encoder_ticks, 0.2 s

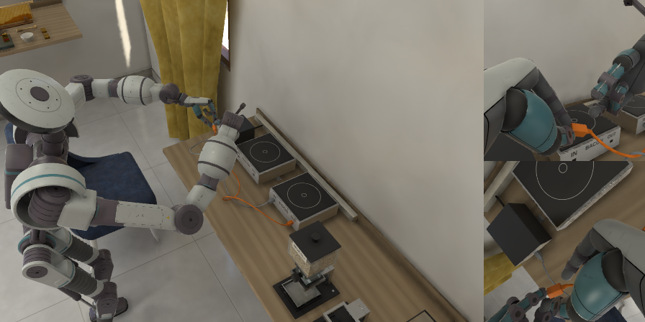R joints 79 8 -45 80 71 -88 115, 764 211 258, -28 90 -34, 40 -21 -89, 16, tips 22 33 153, 23 84 155, 9 55 93. L joints 58 69 -43 108 80 -22 29, 747 285 237, 29 -62 -73, -91 6 -42, 0, tips 22 -46 153, 24 -69 154, 9 -56 78. Torso joints 507. Base. Camera 328 -1290 1561, 24 67 -70, 94 -34 0
2949,2141,1535,2953,2852,1042,3353,16,22,33,153,23,84,155,9,55,93,2704,2831,1558,3279,2957,1797,2375,0,22,-46,153,24,-69,154,9,-56,78,507,0,0,2048

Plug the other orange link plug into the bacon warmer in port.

2890,2145,1573,2963,2876,1116,3293,16,21,33,153,22,84,155,9,55,93,2704,2831,1559,3280,2957,1797,2376,0,23,-54,151,26,-61,152,9,-56,78,506,0,0,2048
